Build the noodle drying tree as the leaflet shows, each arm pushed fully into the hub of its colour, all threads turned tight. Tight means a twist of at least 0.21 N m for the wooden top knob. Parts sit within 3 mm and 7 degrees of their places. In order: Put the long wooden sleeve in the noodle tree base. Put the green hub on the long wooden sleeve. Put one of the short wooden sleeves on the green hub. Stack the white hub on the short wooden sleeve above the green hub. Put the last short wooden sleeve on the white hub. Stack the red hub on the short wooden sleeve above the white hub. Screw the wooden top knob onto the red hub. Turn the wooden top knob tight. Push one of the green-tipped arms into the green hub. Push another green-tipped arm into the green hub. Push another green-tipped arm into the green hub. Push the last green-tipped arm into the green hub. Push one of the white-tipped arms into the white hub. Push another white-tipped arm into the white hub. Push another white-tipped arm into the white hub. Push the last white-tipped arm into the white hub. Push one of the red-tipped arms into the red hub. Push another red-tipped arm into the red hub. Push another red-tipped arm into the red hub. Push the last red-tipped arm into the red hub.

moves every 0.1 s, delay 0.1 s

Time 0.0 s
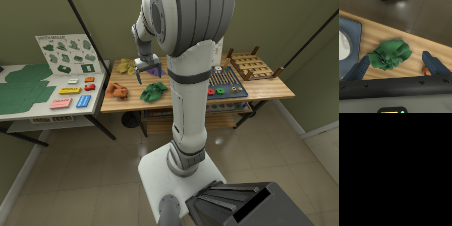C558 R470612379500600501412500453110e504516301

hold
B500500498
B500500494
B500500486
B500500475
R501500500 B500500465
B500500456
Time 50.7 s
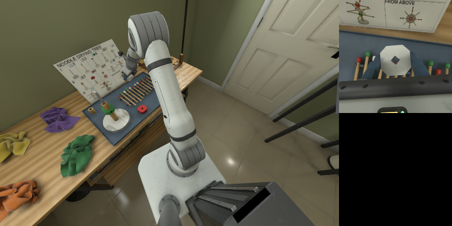C558 R420637419453584525545498589058e483538338

R495448447499487500500
R495448447499487499500
R495447447499488499500
R495448448499489499500
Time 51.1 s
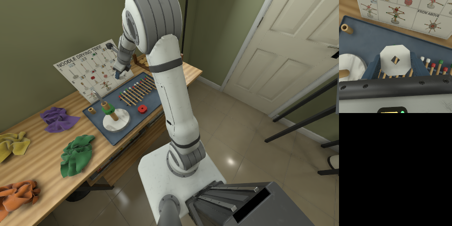C558 R418616397450585516529499596058e489525320

R494449447500489499500
R492452445500489499500
R491456441499489500500
R489465438499489500500
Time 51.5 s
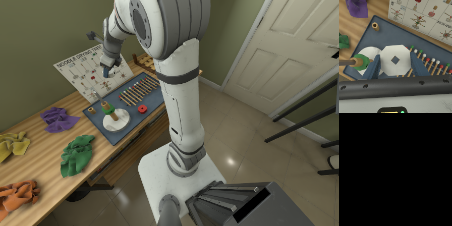C558 R415596375449585509514498599058e497517302

R488475435499488500500
R487486439499488500500
R489495449499490501500
R492503464499493501500
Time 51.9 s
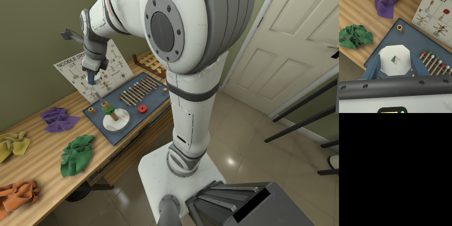C557 R410587351448585500498499600058e504513289

R495509479500496501500
R498510491500498500500
hold
R500502500
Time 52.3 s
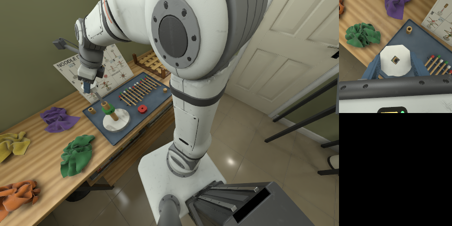C558 R408590343447585497493499600058e506513286

R500500500
hold
R500501500
R501503500
R501505500
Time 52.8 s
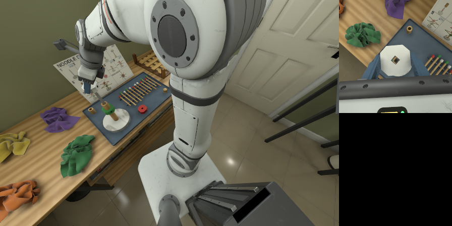C558 R408590343447585497493499600058e506513286

R500505501
R500505501
R500505500
R500506499
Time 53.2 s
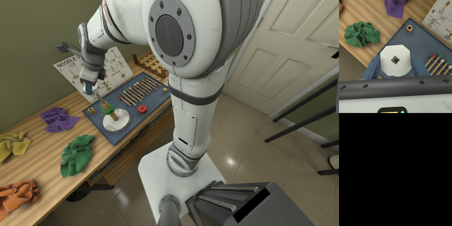C558 R409593343447585497493499600058e505513286

R500506499
R500506500
R500505501
R500505500
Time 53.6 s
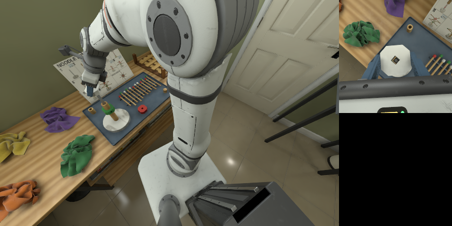C558 R408595343447585497493499600058e505513287

R500505500
R500505500
R500506500
R500505500
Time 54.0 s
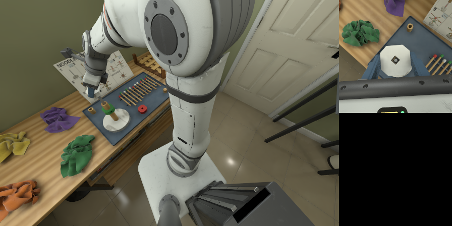C558 R408597343447585497493499600058e504513287

hold
hold
hold
R500513500
R500526500
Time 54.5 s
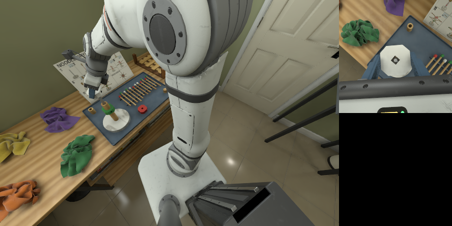C558 R408598343447585497493499600058e503513288

R500536500
R500536500
R500532500
R500524500
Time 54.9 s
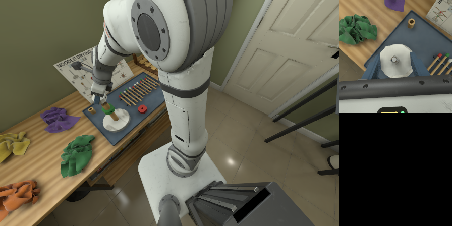C558 R408611343447585497493499600058e499514292

R501513500
R500505500
hold
hold
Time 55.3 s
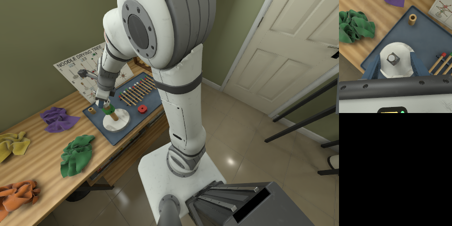C558 R408618343447585497493499600058e496515294

R500500500500499500511
hold
hold
hold
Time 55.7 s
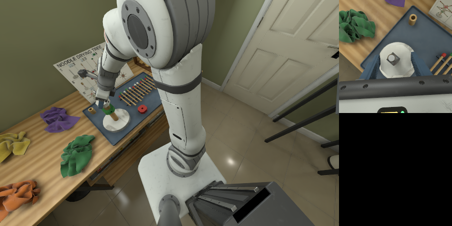C558 R408618343447585497492499600068e496515294

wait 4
R503494500
R507484500
R507476499500499500500
R500475498500496501500
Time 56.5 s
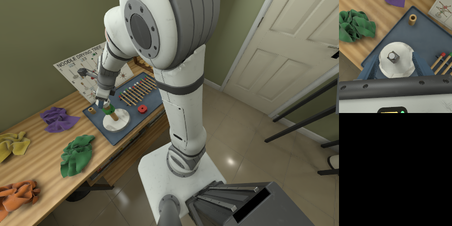C558 R410615343447585497492499600069e498515293

R484476497500489501500
R464474495499482502500
R448479496499479502500
R440493501499480502500
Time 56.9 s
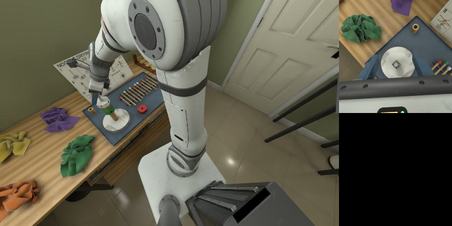C558 R404604342447584489478499598069e497515293

R440512509499484502500
R444530517499489503500
R452543522499492503500
R460552524498493504500
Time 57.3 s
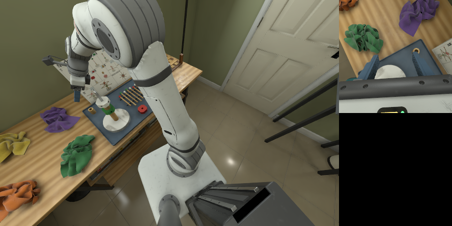C558 R380607345449583476456499590069e478523306

R467557525498491505500
R473560524497489506500
R480559521496488506500
R487556516496488506500
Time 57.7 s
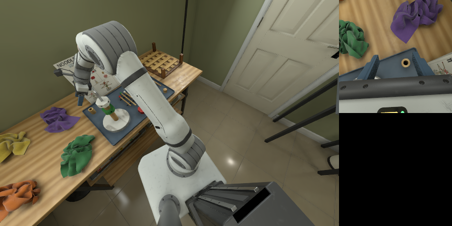C558 R366629354449579467444499583069e460540322

R493547510497491504500
R497535505
R499521501500499501500
R500509500
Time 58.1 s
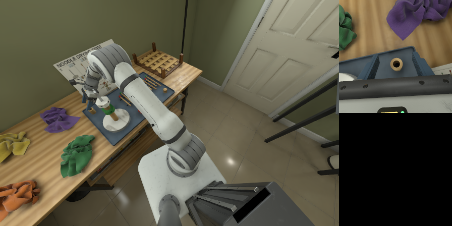C558 R362649359450575456434500575069e451557333

R501503500
hold
hold
R500506500500500500476
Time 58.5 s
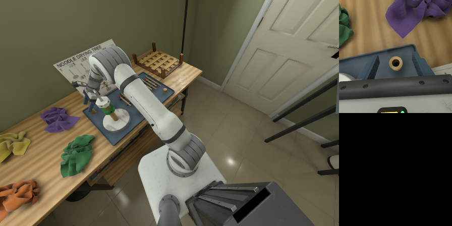C558 R362651359449575457434499575069e451558334

R500513500
R500519500
R500518500
R501517499
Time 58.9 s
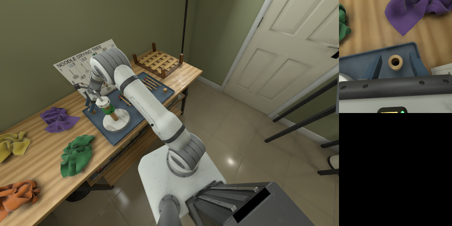C558 R362656359449574456434499575052e450560335

R501515499
R501510500
R500504500
hold
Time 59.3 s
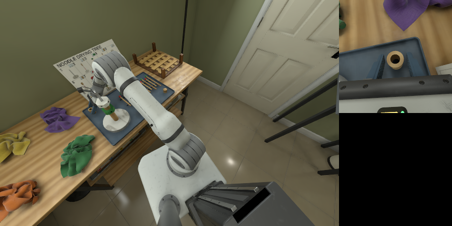C558 R362662359449574457434499575045e448563336

hold
R500499500500501500460
R500499500500501500460
R500500500500500500460
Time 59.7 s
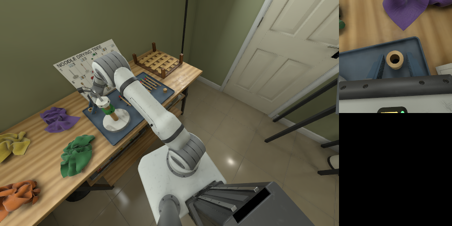C558 R362662359449574457435499576044e448563336

R500500500500500500460
hold
hold
R501498499
R502487499
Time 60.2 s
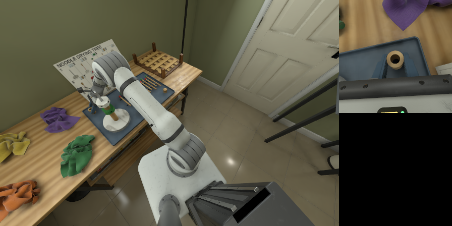C558 R362662359449574457435499576031e448563336

R504472499
R511455498500499500500
R520445496
R526439494500499500500
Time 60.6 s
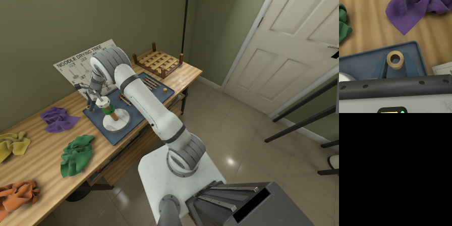C558 R364652359449574457435499576031e452557333

R529438493
R530439492499499500500
R530440492
R531441492
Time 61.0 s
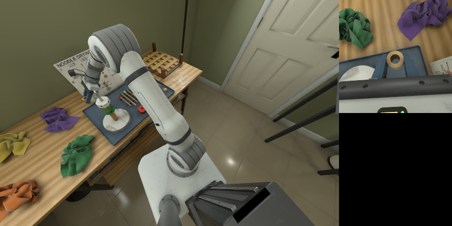C558 R375627356449574457434499575031e464540326

R531441491500499500500
R532441489
R534443488501500499500
R536446485501501499500
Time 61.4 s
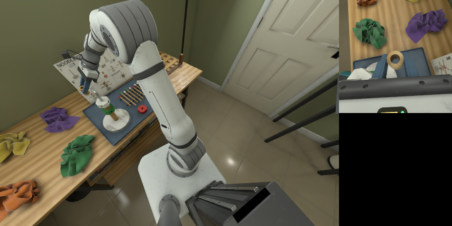C558 R388603352449574456434499575031e478527316

R537453482500501499500
R536469481
R532486482
R521503487499500500500
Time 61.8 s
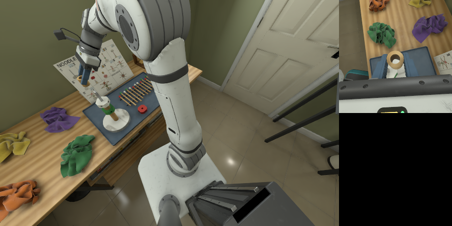C558 R403585345449575458435498576031e492518303

R510511493
R503511498
hold
hold
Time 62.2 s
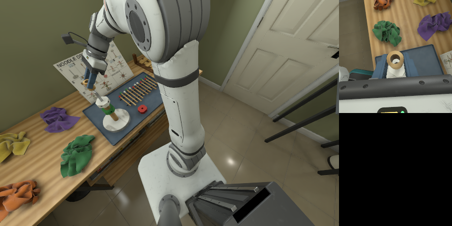C558 R409587341449574457435499576031e496516299

hold
hold
R499502500
R499504500
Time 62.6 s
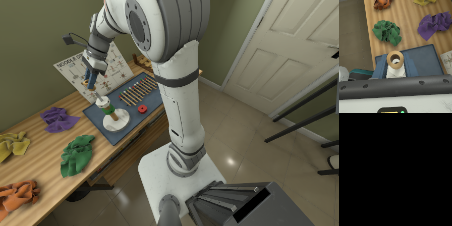C558 R409587342449575457435499576031e496516300

R499506500
R500506500
R501506500
R500506500
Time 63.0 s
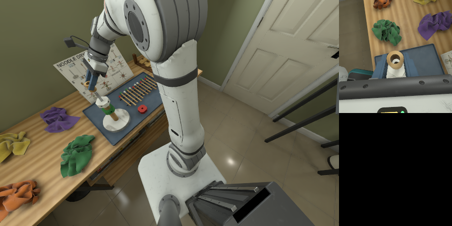C558 R408590342449575457435499576031e495517300

R500506500
R500506500
R500505500
R500506500
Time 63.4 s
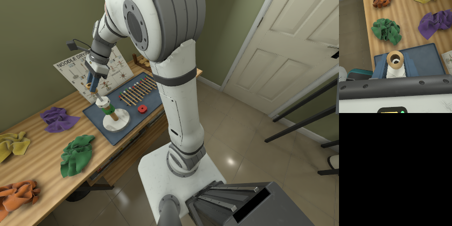C558 R408592342449575457435499576031e495517301

R500506500
R500506500
R500505500
R500505500
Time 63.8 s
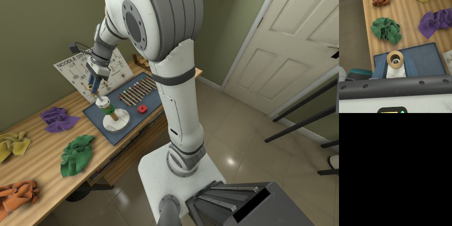C558 R408595342449575457435499576031e494517301

R500503500
hold
hold
R500509500
R500519500
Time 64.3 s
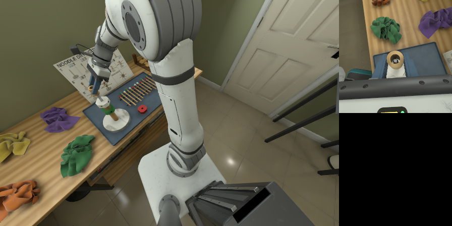C558 R408596342449575457435499576031e494517302

R500526500
R501526500
R501521500
R500516500
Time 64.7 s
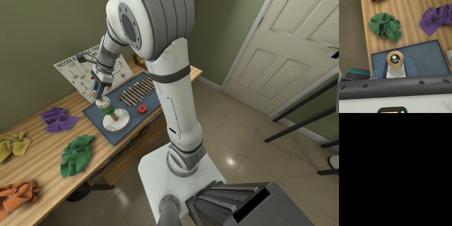C558 R408605342449574457435499576031e492518305

R500509500
hold
hold
hold
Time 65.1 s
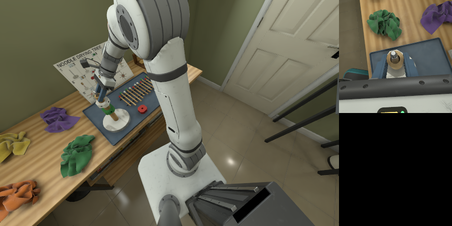C558 R408609342449574457435499576031e490519306

R500500500500500500500
hold
hold
hold
R500500500500500500540
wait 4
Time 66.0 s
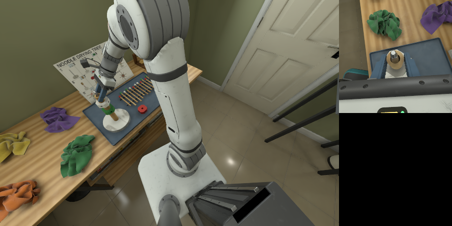C558 R408609342449574457435499576039e490519306

hold
R500500500
hold
hold
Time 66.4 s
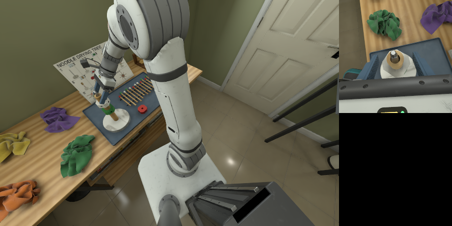C558 R408609342449574457435499576071e490519306

hold
R501499500
R504492503
R508484506
R511483509501500500500
R512490510
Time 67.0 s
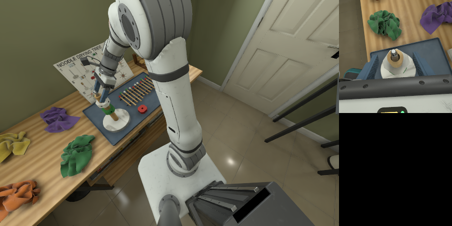C558 R410606343449574457435499576071e492519305

R518506515500498499500
R526521521500497499500
R534535527501497499500
R539543528501497499500
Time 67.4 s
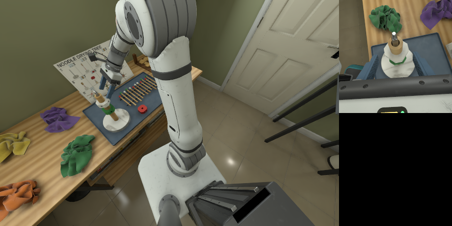C558 R417607349450575456433499574071e493519308

R542548524501497499500
R542550519
R540552513500497500500
R537555509499496500500
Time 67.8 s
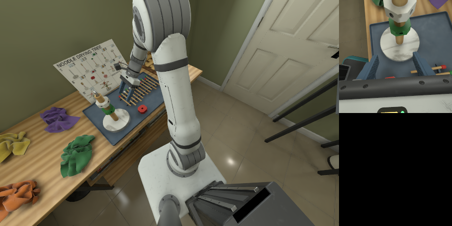C558 R434626359452576455431499572071e494524320

R530554507499495500500
R524549508500494500500
R515538505500495500500
R507529503
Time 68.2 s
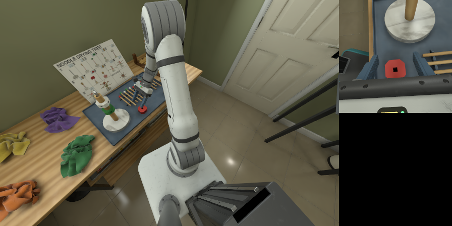C558 R447648362455575451426499567071e493533335

R502517501
hold
hold
R500499500
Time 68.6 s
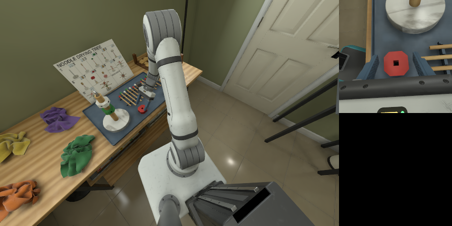C558 R449656363456575450424499565071e492537341

R500500500
R500507500
R501515500
R501521500
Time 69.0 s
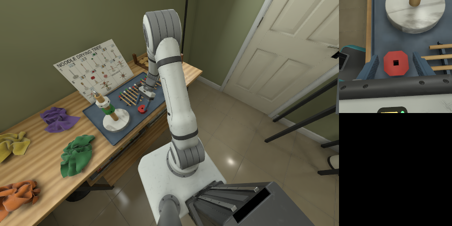C558 R449657363456575450424499565071e492538342

R500521500
R500514500
hold
hold
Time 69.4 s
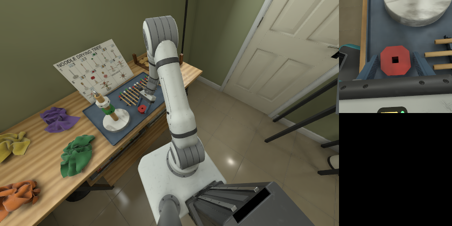C558 R449665363456575450424499565071e491542346

hold
R500500500500500500460
R500500500500500500460
R500500500500500500460
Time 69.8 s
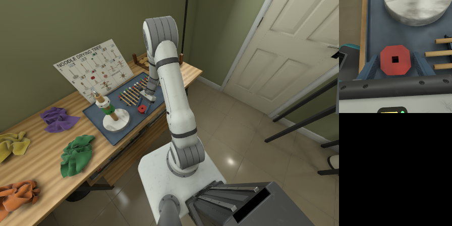C558 R449665363456575450424499565071e491542346

R500500500500500500460
R500500500500500500490
R500500500500500500490
R500499500500500500490
R499489499
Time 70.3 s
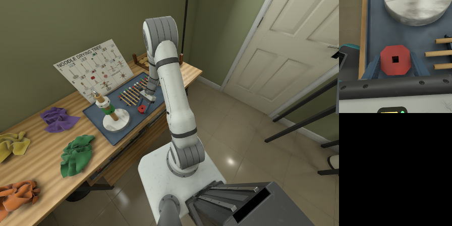C558 R449665363456575450424499565058e491542346

R498475498
R493458495
R488445492
R482438490500499500500
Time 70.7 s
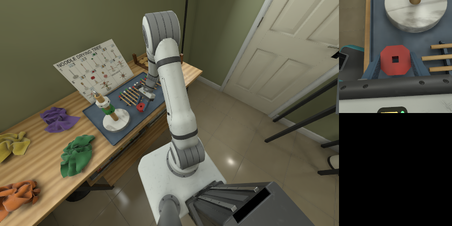C558 R448656362456575450424499566058e492537340

R479437488
R478438487
R477438487
R477437487
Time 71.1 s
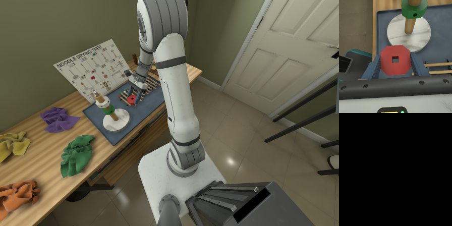C558 R440630358457575450424499565058e494525323

R476438487
R475439486500499501500
R473440485
R469446484
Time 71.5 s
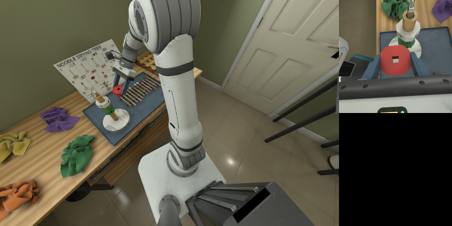C558 R430605353457575450424499565058e496519310

R464454481
R462471480499501500500
R464488481
R475504487499501501500
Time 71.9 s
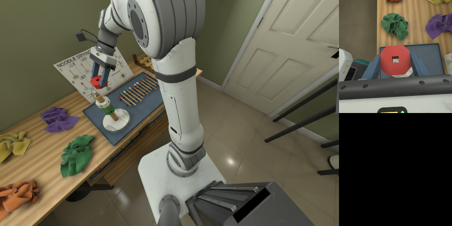C558 R416586345457575450424499565058e495517303

R487512494
R496511498
hold
hold
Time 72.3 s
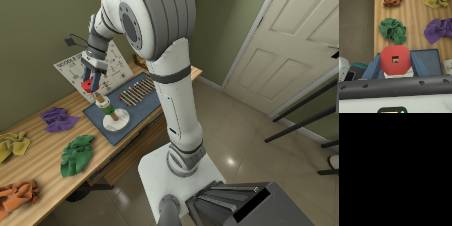C558 R409589342456574450424499565058e492518304

hold
hold
R500502501
R500504501
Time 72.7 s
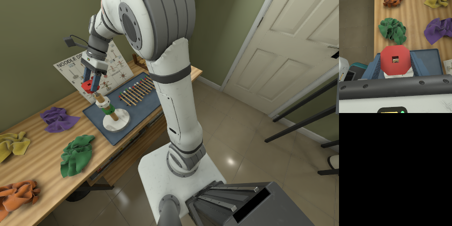C558 R409590342456574450424499565058e492518304

R500506501
R500505500
R500505499
R500505499
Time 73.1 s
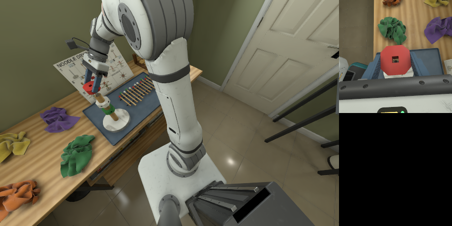C558 R409592342456574450424499565058e492518305

R500506500
R500506500
R500506500
R500505500
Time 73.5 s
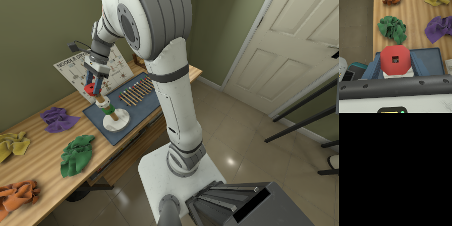C558 R409594342456574450424499565058e491519305

R500505500
R501505500
R501506500
R500506500
